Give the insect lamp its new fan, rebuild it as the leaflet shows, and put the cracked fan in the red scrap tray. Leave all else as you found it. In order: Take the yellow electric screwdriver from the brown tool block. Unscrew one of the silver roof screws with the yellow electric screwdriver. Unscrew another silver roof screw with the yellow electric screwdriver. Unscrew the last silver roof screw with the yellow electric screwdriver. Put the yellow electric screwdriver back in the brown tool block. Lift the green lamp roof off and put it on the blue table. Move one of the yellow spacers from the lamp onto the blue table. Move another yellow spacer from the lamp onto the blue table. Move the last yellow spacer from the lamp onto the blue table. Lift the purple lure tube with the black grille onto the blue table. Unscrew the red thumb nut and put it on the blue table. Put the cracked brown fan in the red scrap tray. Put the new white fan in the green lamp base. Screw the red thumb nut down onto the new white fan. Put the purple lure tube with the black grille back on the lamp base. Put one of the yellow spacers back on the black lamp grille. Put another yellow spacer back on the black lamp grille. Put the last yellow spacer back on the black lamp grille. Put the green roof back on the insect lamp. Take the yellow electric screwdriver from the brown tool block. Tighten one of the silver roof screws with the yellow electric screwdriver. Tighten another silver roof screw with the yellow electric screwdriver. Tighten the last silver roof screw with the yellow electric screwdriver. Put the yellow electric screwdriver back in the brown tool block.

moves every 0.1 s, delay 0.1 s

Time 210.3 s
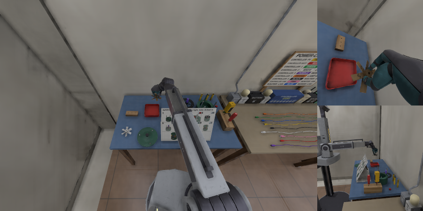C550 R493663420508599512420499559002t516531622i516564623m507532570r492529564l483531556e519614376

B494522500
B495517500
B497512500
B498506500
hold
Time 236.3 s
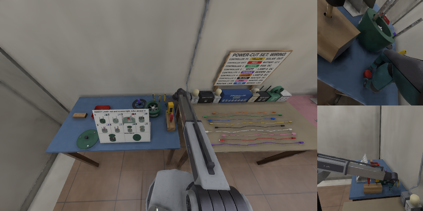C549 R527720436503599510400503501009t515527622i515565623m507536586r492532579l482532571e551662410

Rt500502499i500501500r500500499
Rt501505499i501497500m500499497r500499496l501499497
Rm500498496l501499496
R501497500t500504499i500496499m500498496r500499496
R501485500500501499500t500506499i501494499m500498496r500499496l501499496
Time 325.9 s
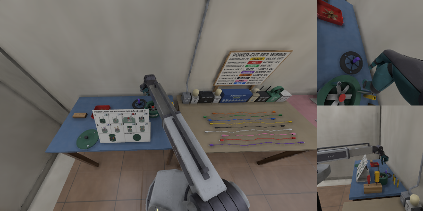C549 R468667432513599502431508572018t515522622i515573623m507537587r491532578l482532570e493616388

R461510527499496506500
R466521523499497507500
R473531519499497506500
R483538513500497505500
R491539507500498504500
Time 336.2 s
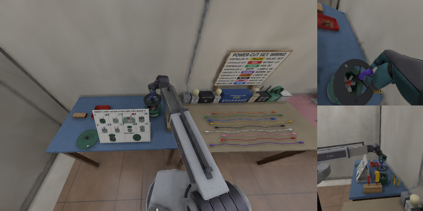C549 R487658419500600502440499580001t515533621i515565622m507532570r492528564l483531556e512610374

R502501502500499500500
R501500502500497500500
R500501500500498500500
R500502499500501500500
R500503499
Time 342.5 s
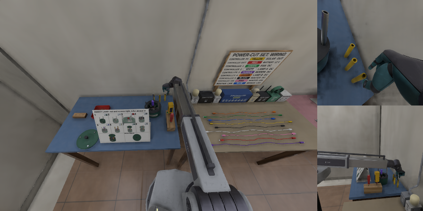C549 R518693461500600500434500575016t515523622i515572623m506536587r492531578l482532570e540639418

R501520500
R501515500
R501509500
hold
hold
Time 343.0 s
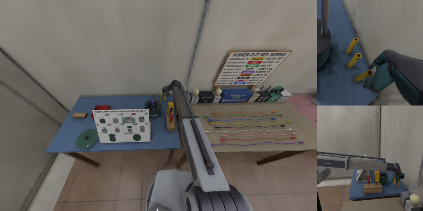C549 R518701461500600500434500575016t515523622i515572623m506536587r492531578l482532570e540647418

Rt500502500i500498500
R500500500t500505500i500495500
Rt500505500i500494500
Rt500505500i500494499
Rt500504500i500495499
Rt500504500m501500500
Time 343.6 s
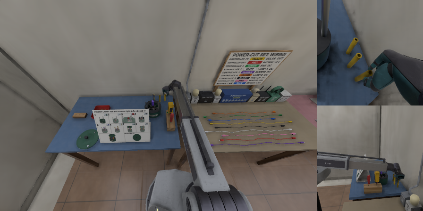C549 R518701461500600500434500575007t515529622i515564622m506536587r492531578l482532570e540647418

Rt500504500i500501500
Rt500504500
Rt500505500i500502501
Rt500505500
Rt500499500
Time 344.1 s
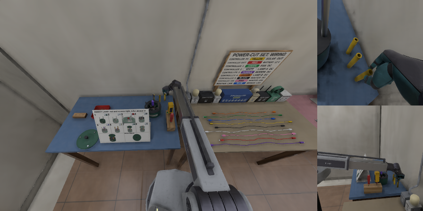C549 R518701461500600500434500575001t515535622i516566623m507536587r492531578l482532570e540647418

Rt500502499i500498500m500500499r500500499
Rt500503498i500497499m500499496r500499496l501499498
Rt500506498i500496499m500498496l501499496
Rm500498496r500499496
R501498500m500498496r500499496l501500497
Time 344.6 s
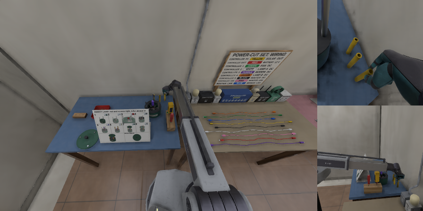C549 R518701461500600500434500575000t515536621i515565622m507535583r492530574l482531566e540647418

R501488500m500499496r500499496
R500475500499500500500
R500460500498500499500t501504499m500500498l501500499
R500450500498500498500
R500446500497500498500
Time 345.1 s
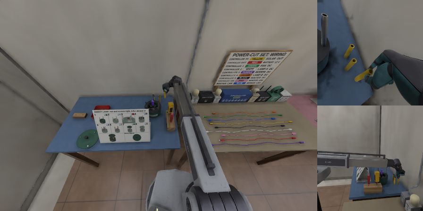C549 R518688461501600498434502575000t515536621i515565622m507534579r492530571l483531564e539638418

R500445500497500498500
R499446497497500497500
R496448491497500497500
R490454480496500497500
R484463469496500497500
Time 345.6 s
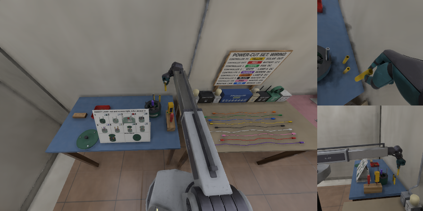C549 R516657456507600493435510575000t515536622i515565622m507534579r492530571l483531563e535607417

R480477460496500497500
R478489454496500497500
R476496451496499497500
R476500451495499497500
R476502452495500496500
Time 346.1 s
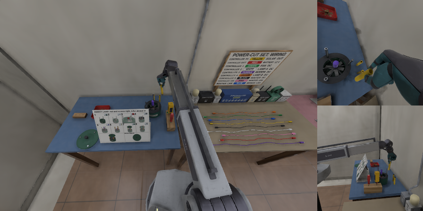C549 R505650435512598487435517574000t515536622i515565622m507534579r492530571l483531563e525600401

R477503455495500497500
R483504465497500498500
R489505476
R494504488
hold
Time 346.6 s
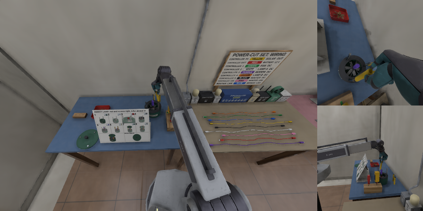C549 R496652415516597482436524573000t515536622i515565622m507534579r492530571l483531563e514600382

R501501500
Rt499504499r500500498
hold
hold
R502503499500500501500
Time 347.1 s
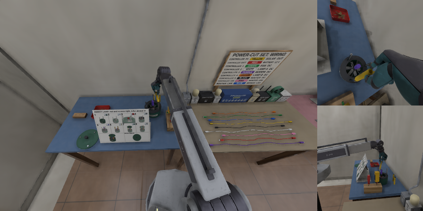C549 R496652415516597482436524573000t514536622i515565622m507534579r492530571l483531563e514600383

R503505498501500502500
R503506498501500502500
R502505499
R502503499
R502501498
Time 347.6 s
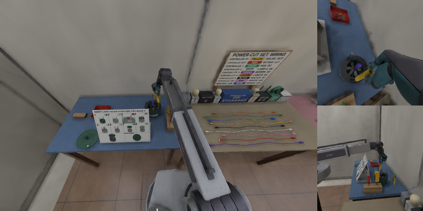C549 R497655415514598483435522573000t514536622i515565622m507534579r492530571l483531563e516603381

R503501497
R504501497501500501500
R506500495504500504500
R507499492507500507500
R508500492509500508500
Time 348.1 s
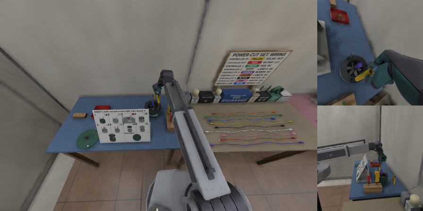C549 R498655413510599487435516574000t514536622i515565622m507534579r492530571l483531563e518603378

R508502493509500508500
R506505494508500507500t502504499
R505507495506500505500
R504505497503500503500
hold
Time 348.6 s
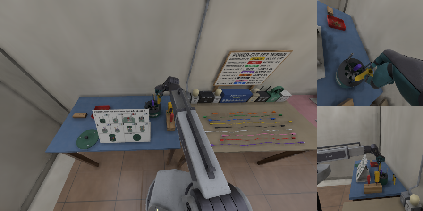C549 R501657410498600501434498575000t515536622i515565622m507534579r492530571l483531563e526609367

hold
hold
R500508500
R500517500
R501525500t499504499
R501531500
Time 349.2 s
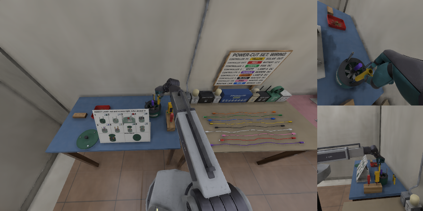C549 R501661410498600501434498575000t516536622i515565622m507534579r492530571l483531563e527615366

R501533500
R500531500
R501525500
R501518500
R501509500
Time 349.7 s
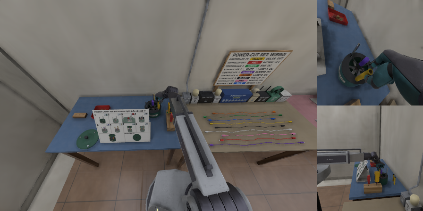C549 R501677410498600501434498575000t514536622i515565622m507534579r492530571l483531563e527627366

Rt501503499r500500499
Rt500501500i500499500r500500499
Rt500499500i500501500r499500500
Rr499500500
Rt500499500i500501500r500500499
Rt500499500i500501500r500500499
Rt500497500i500503500
Rt500492500i500507500m500501503r500500502l500500502
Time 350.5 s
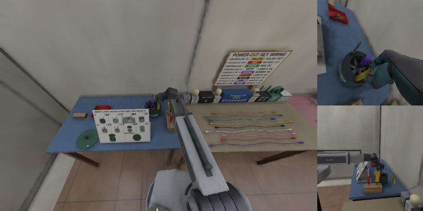C549 R501678410498600501434498575001t514534622i515567622m507534579r492530571l483531563e527627366

Rt501489500i500507501m500501505r500501503l500500504
Rm500501505l500500504
Rm499501504r499501503l500500504
Ri500499500m499501503r499501503l500501502
Rl500501502
Ri500498500r500500502l500501502
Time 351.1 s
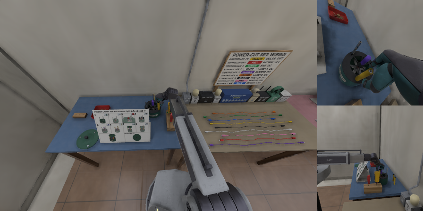C549 R501678410498600501434498575017t515523622i515574623m506536585r491531576l482531568e527627366

Rm500501501r500500501l500501502
hold
hold
hold
hold
Rl501500501
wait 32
R500489500
R501478502
R502475515
R502480530500499500500
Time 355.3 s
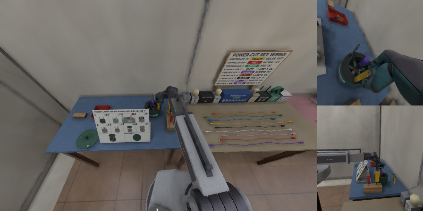C549 R501673410498600501434498575017t515523622i515572623m506537587r491531578l482532570e527623367

R502490543500498500500
R503500550500498499500
R504507553500498499500
R504510553
R504515551500498500500
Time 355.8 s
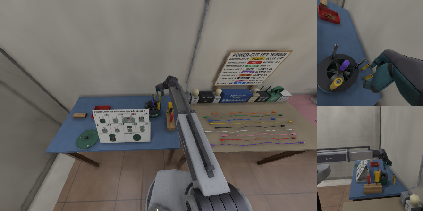C549 R502669432499600500431499573017t515523622i515572623m506537587r491531578l482532570e527619390

R503521548500497499500
R502530539
R502536529501499500500
R502533516
R502524506
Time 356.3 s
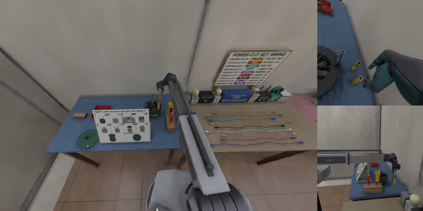C549 R503682455500600499429500570017t515523622i515572623m506537587r491531578l482532570e528630414

R501512500
hold
R500501500
hold
hold
hold
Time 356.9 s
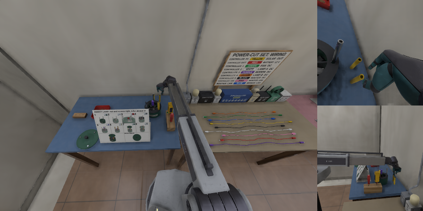C549 R503689457500600500429500570017t515523622i515572623m506537587r491531578l482532570e528636415

R501509499
R501517499
R501521500
R501522500
R501520500
